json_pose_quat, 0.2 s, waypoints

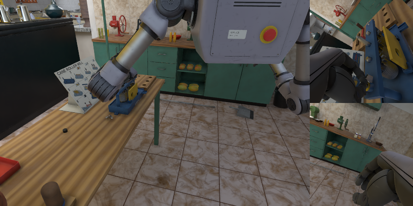R 458 -327 321, 38 15 -92, 87 -41 29, 14, tips 15 32 124, 22 61 125, 5 61 125, -11 40 66, -27 38 60. L 407 506 174, 7 30 -95, -98 -14 -11, 0, tips 16 -46 117, 21 -53 121, 5 -43 70, -11 -40 61, -27 -38 56. Base. Camera -647 264 645, 88 0 -48, 1 -100 1
{"right": {"position": [0.458, -0.327, 0.321], "rotation": [0.044, 0.815, 0.542, 0.201], "gripper": 0.014, "thumb": [0.015, 0.032, 0.124], "index": [0.022, 0.061, 0.125], "middle": [0.005, 0.061, 0.125], "ring": [-0.011, 0.040, 0.066], "little": [-0.027, 0.038, 0.060]}, "left": {"position": [0.407, 0.506, 0.174], "rotation": [0.137, -0.752, 0.640, 0.073], "gripper": 0.000, "thumb": [0.016, -0.046, 0.117], "index": [0.021, -0.053, 0.121], "middle": [0.005, -0.043, 0.070], "ring": [-0.011, -0.040, 0.061], "little": [-0.027, -0.038, 0.056]}, "base": [0.000, 0.000, 0.000]}

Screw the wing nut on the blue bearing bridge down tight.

{"right": {"position": [0.458, -0.328, 0.321], "little": [-0.027, 0.038, 0.059]}, "left": {"position": [0.407, 0.505, 0.173], "rotation": [0.138, -0.749, 0.644, 0.073], "gripper": 0.007, "thumb": [0.015, -0.028, 0.124], "index": [0.022, -0.065, 0.126], "middle": [0.005, -0.043, 0.074], "ring": [-0.011, -0.040, 0.066], "little": [-0.027, -0.038, 0.059]}}
